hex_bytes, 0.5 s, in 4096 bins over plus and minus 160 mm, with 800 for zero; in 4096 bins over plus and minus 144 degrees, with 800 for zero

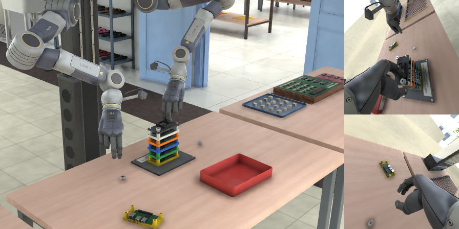R -171 739 1526, 0 100 0, 6 0 -100, 22, tips 15 28 124, 24 65 126, 7 66 126, -10 41 65, -22 39 59. L -1 726 1810, 1 100 0, 27 -1 96, 22, tips 15 -28 124, 24 -65 125, 6 -65 125, -10 -40 64, -21 -39 57. Base. Camera 1686, 0 37 93, 100 -1 0

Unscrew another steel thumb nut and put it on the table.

7FE805803800800800C578008008008008008008008008008008008008008008008197EB7FC806802B5EC5B8008008007F47FB80D7FE7F780C80080080C7F8801812800800800
